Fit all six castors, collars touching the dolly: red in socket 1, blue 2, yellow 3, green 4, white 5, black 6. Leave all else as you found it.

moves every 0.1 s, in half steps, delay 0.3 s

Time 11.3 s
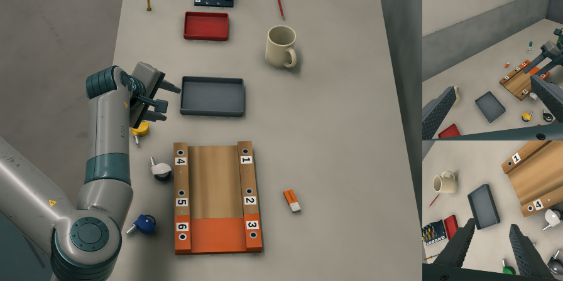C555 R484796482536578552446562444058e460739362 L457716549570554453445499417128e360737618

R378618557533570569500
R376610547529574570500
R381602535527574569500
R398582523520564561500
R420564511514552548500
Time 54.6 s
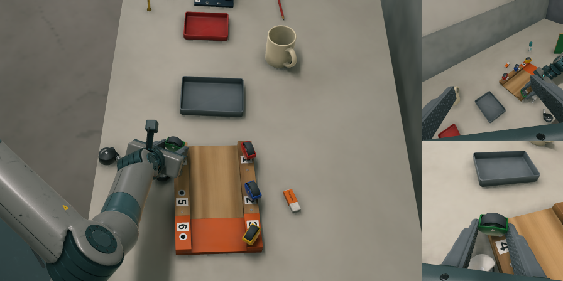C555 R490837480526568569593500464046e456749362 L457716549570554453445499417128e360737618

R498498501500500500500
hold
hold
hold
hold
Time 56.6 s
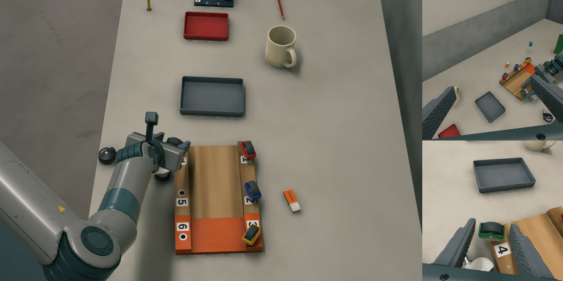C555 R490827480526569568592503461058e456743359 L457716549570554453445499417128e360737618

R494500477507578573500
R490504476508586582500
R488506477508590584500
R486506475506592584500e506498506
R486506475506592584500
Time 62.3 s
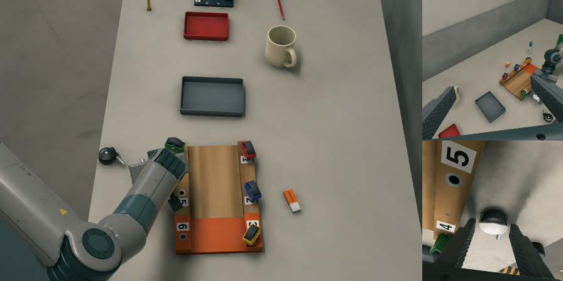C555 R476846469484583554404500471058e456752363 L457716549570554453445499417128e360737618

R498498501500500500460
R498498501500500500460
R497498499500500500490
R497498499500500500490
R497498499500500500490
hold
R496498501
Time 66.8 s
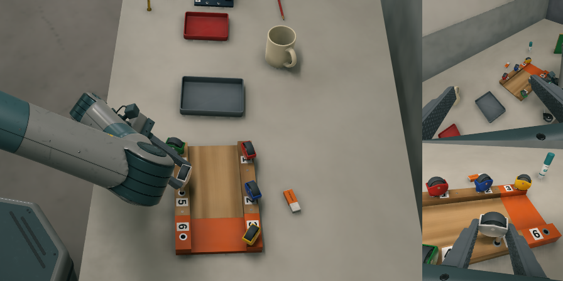C555 R496829453578556472467500406046e477752405 L457716549570554453445499417128e360737618

R499512498e501502510
R497512499e501502510
R498514501e501504510
R498512501e501502510
R498512501
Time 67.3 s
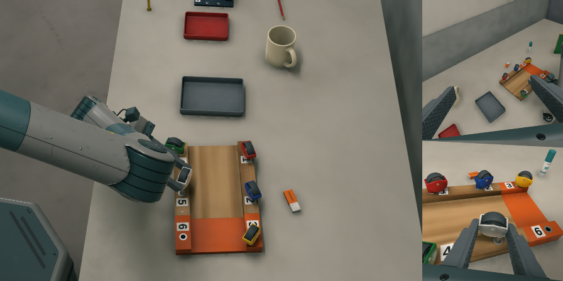C555 R496832453578555472467500406046e477752407 L457716549570554453445499417128e360737618

R498512501
R498514501
R498514501e501504510
R498512501e502502512
R498512501e502502512
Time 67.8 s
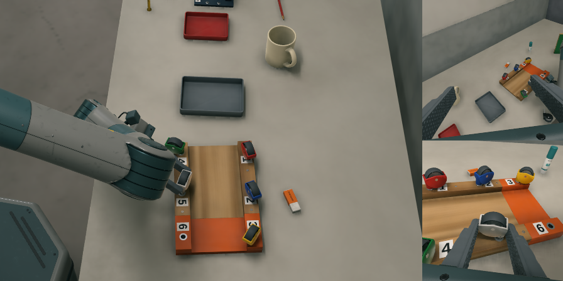C555 R496835453578555472467500406046e477753409 L457716549570554453445499417128e360737618

R498512501e501502510
R498512501e499506509
R498516501e499504511
R498498501
hold
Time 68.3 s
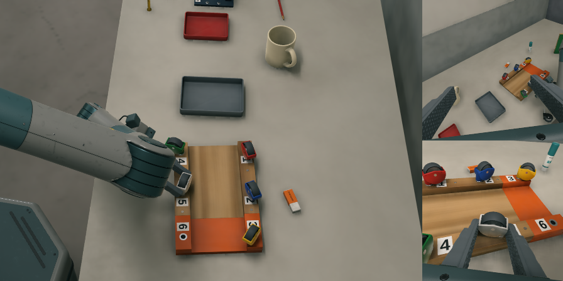C555 R496838453579555472466500406046e477753411 L456716549570554453445499417128e360737618

hold
hold
hold
hold
R498498501500500500512
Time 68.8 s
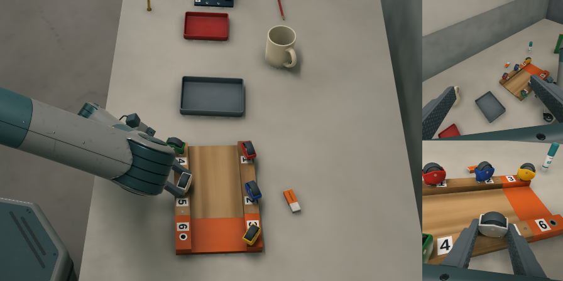C555 R497838453578555472466500406046e477753411 L457716549570554453445499417128e360737618

hold
hold
hold
R497494499
R497480499
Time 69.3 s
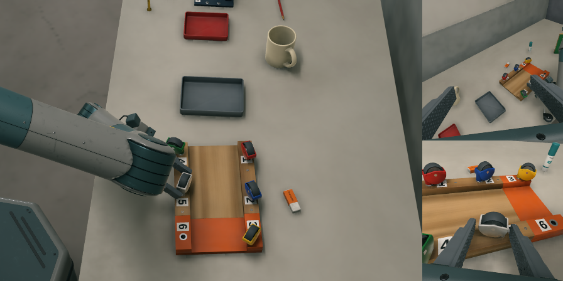C555 R497838453579555472466500406058e477753411 L457716549570554453445499417128e360737618

R497460499
R497438499501498502500
R494428502497496503500
R487434506488490508500
R475452514473482515500
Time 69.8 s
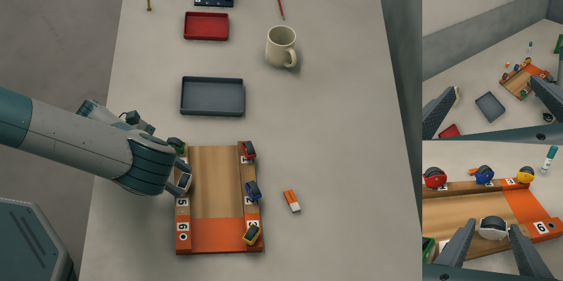C555 R496831453578556472467500406058e478750409 L457716549570554453445499417128e360737618

R461476523456470527500
R447496532439456539500
R433508539425442548500e518468587
R426514543417432554500e515464604
R420516545413426556500e511466616
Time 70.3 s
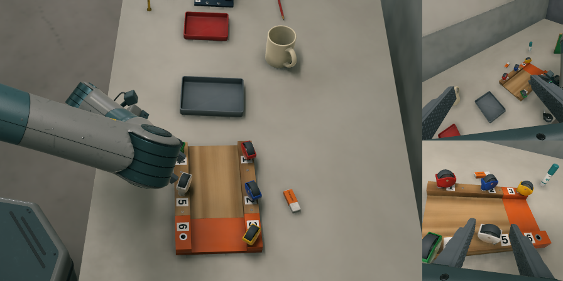C555 R491824456574561472484476404058e481743412 L457716549570554453445499417128e360737618

R417518544414424558500e503470619
R417520542414422558500e499470620
R418520539416420559500
R418518537417418561500
R418518537419418560500
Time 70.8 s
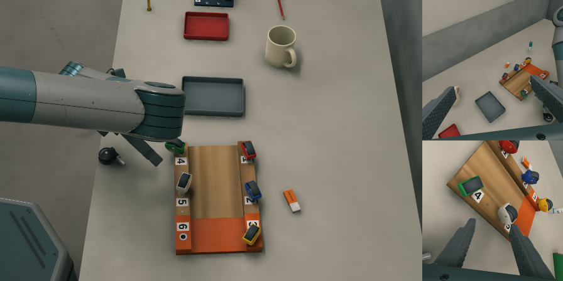C555 R476828466563571468547433443058e483737435 L457716549570554453445499417128e360737618

R417518535419416562500
R419520535421418561500
R422520532427422560500
R430518529434428555500
R442516523446440547500e466502576
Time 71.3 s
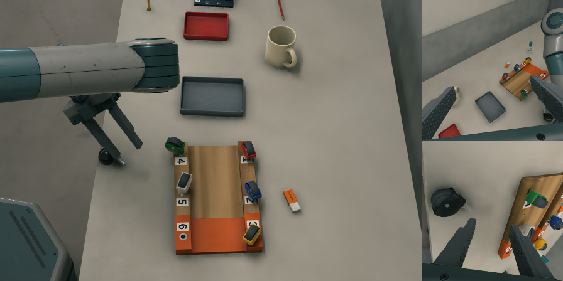C555 R457833475551575458586458529058e479734459 L456716549570554453445499417128e360737618

R455512517459454536500
R471508509474472523500
R484504503485484513500
hold
hold
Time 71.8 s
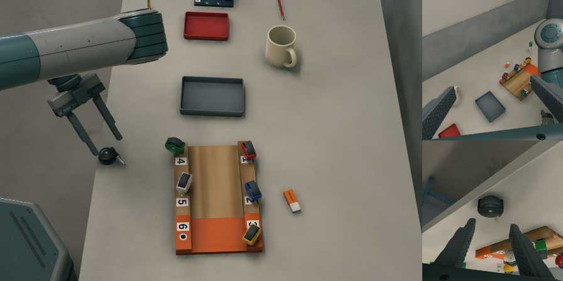C555 R448836479547574452575496566058e472734475 L456716549570554453445499417128e360737618

R497498499
hold
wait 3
R501500497
R503500495
hold
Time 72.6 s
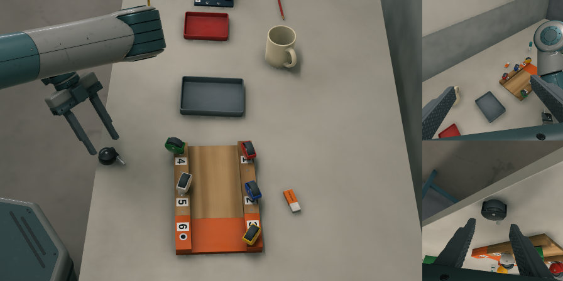C555 R447836479546574451573500568058e472734476 L456716549570554453445499417128e360737618

hold
hold
R501510496
R504522492
R506538487
R508544487
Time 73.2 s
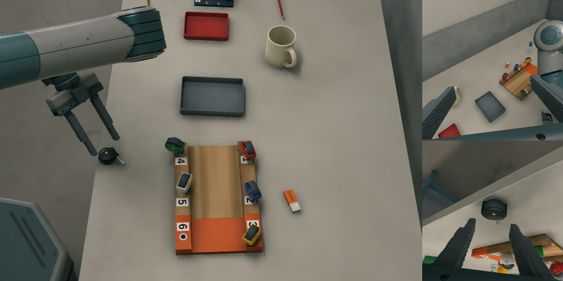C555 R447837479546574451573500568058e472735476 L456716549570554453445499417128e360737618

R509542489
R505532490e501532483
R502520493e503524482
hold
hold
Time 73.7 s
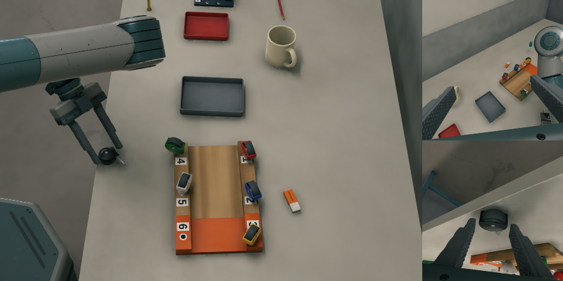C555 R449845477546574451573500568058e472741474 L456716549570554453445499417128e360737618

R499500498500500500460
R499498498500500500460
R499498498500500500460
R499498498500500500490
R499498498500500500490
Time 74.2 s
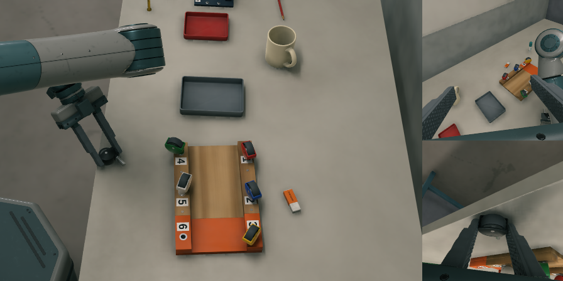C555 R449846477546574451573500568046e472742472 L456716549570554453445499417128e360737618

R497498499500500500490
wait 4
R499484498
R499466498
R501444497502500499500
R503434495503504497500
R511440488510514491500
R520456477518526484500
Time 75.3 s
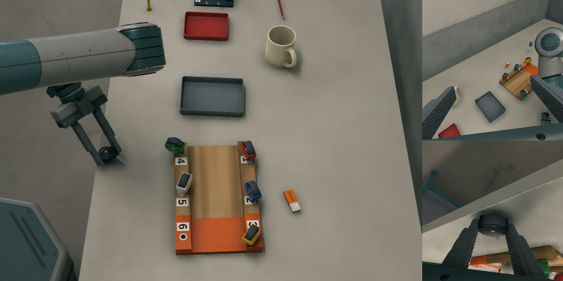C555 R449842477546574451573500568046e473739472 L456716549570554453445499417128e360737618

R538472462531544471500
R552484447544562460500
R566488432557578448500
R574490423565588441500
R578490418568594438500e530500353
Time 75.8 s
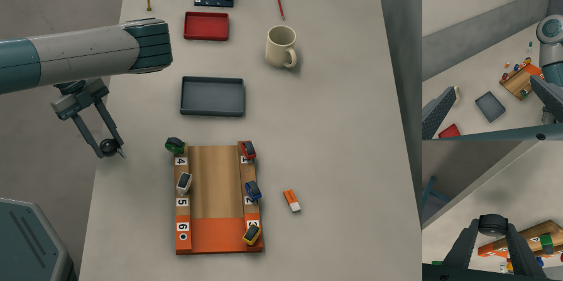C555 R453833473546575452583484554046e478733461 L456716549570554453445499417128e360737618

R578490416570598437500
R578490416572598437500
R578488416571598435500
R577488414571596435500
R577488414573596434500e481512351
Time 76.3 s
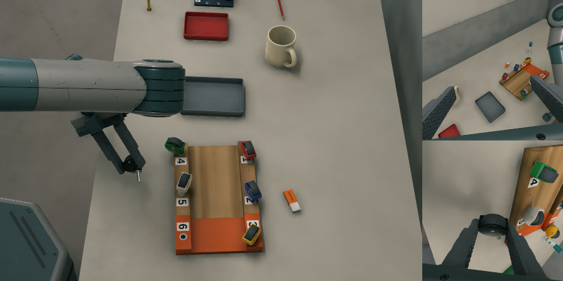C555 R469832457548576457577439479046e484734430 L457716549570554453445499417128e360737618

R577490412573596434500e474510355
R575490413573594434500e467510366
R571490416571588435500e464508377
R566490420566582438500
R554492434557568448500
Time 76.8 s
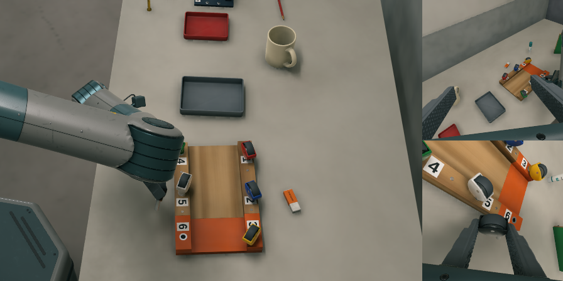C555 R486830437555573459499452412046e479736398 L457716549570554453445499417128e360737618

R540494449544552460500
R525494467529534474500
R515496480516520484500
hold
hold
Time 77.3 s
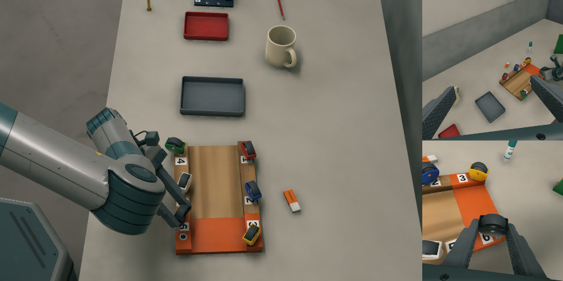C555 R497829424560569459449494414046e472738381 L457716549570554453445499417128e360737618

R497496499
hold
hold
hold
hold
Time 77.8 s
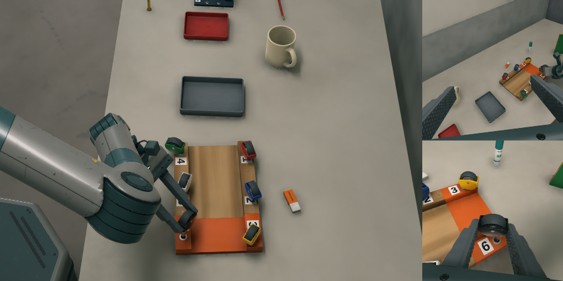C555 R498829423561568459444500417046e472738380 L457716549570554453445499417128e360737618

hold
R495496504
hold
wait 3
R498500501502500499500
R500504500
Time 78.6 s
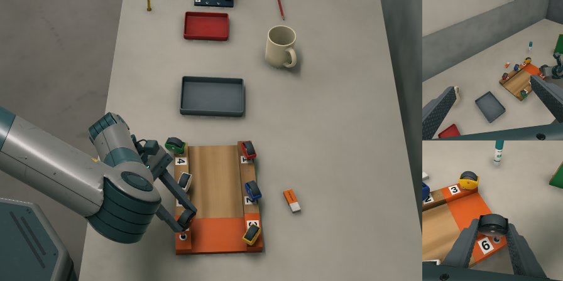C555 R498828423561568459444500417046e472738380 L457716549570554453445499417128e360737618

R500508500
R500510500
R498512501
R498512501
R496512501
R496512501
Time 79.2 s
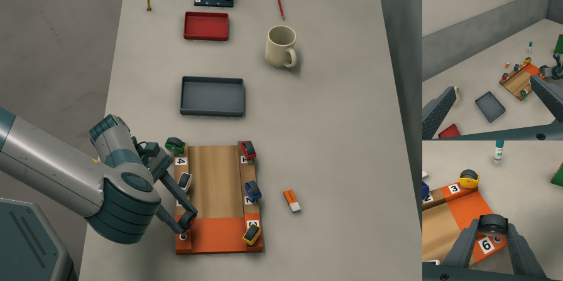C555 R499831423561568459444501417046e472739380 L457716549570554453445499417128e360737618

R496512501
R498514501
R498512501
R498512501
R498512501e505502509
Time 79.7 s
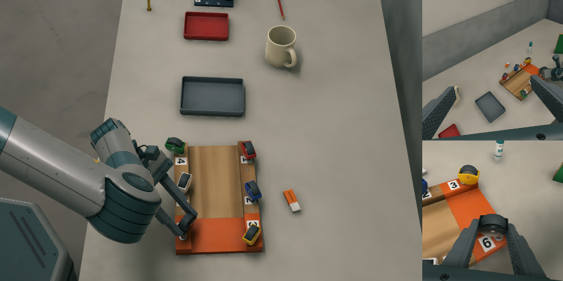C555 R499834423561568459444501417046e472741382 L457716549570554453445499417128e360737618

R498512501e505502509
R498512501e503506510
R498512501e503506510
R498512501
R498512501
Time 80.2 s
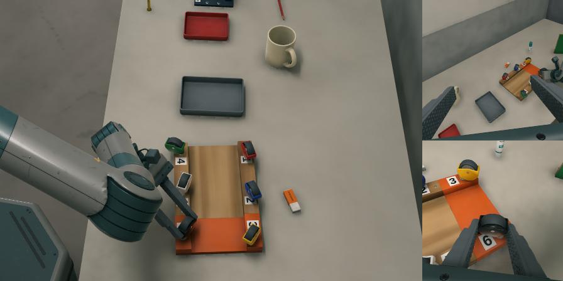C555 R499837423561568459444501417046e472742383 L457716549570554453445499417128e360737618

R498514501
R498518501
R498498501
hold
hold
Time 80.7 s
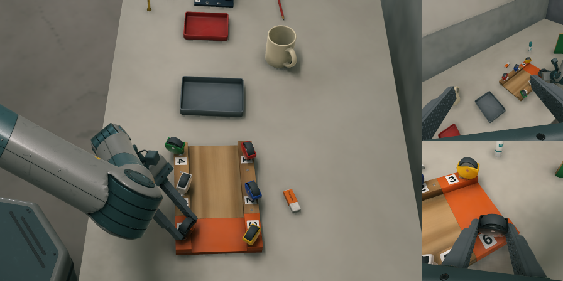C555 R499838423562566458443500418046e473743385 L456716549570554453445499417128e360737618

hold
hold
hold
R498498501502500499512
hold
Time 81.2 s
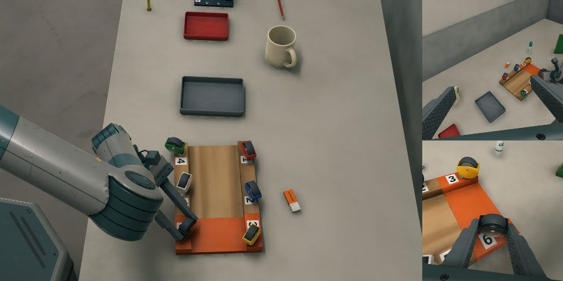C555 R499838423561568459444501417046e472743384 L457716549570554453445499417128e360737618

hold
hold
R496488499
R494472502
R489452506
R484434509
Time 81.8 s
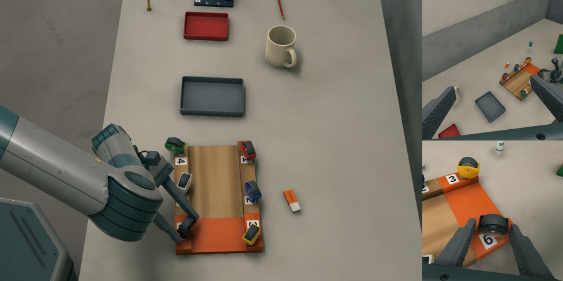C555 R499838423561568459444501417058e472742383 L457716549570554453445499417128e360737618

R475424512500500500517e504470494
R464422520
R456424527498500501517
R451432531
R453444530
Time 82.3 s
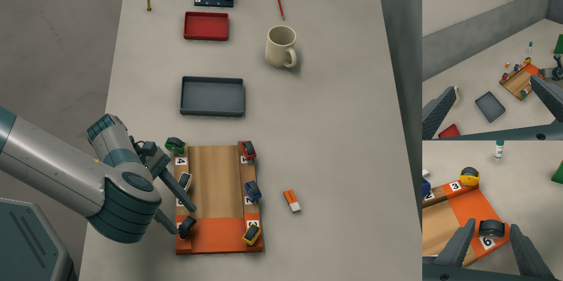C555 R496827425561568460444502417075e472737381 L457716549570554453445499417128e360737618

R460460526499500498500
R470474516
R482486508
hold
hold
